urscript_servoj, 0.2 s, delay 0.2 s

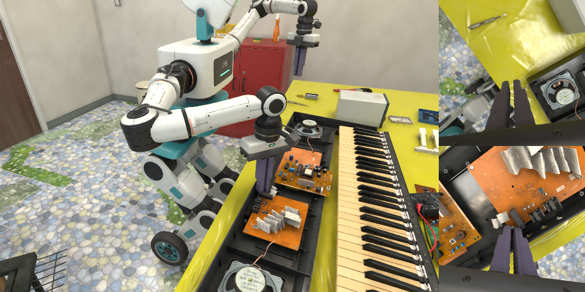R joints 76 74 -68 111 -91 99 81, 404 -376 38, 1 0 -100, -70 -71 -1, 6. L joints -26 134 44 105 130 -88 106, 400 269 207, 0 0 -100, 91 -43 0, 8. Torso joints 193. Base. Camera 506 -974 516, -32 81 -50, 93 36 0
servoj([1.3222, 1.2978, -1.1873, 1.9394, -1.5820, 1.7205, 1.4070]) # right
rq_move(243) # right
servoj([-0.4592, 2.3435, 0.7712, 1.8304, 2.2618, -1.5395, 1.8452]) # left
rq_move(240) # left
set_torso([0.193])
set_base([0.000, 0.000, 0.0000])

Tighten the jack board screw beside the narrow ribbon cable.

servoj([1.3104, 1.2726, -1.1730, 1.9159, -1.5875, 1.7290, 2.0487]) # right
servoj([-0.4605, 2.3425, 0.7702, 1.8328, 2.2602, -1.5371, 1.8462]) # left
rq_move(238) # left
set_base([0.000, 0.000, -0.0001])
